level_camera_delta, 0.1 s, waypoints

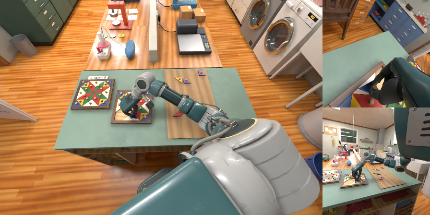R -156 628 318, 1 100 0, -93 1 -38, 0, tips 15 35 125, 16 57 126, 7 44 69, -10 41 61, -21 40 55. Base. Head -32 60. Camera 695, 0 87 49, 100 0 0

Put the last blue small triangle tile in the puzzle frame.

R449500501500483500499t501508498i501492498m500500500r501499501l500500500 B500500500 E501499
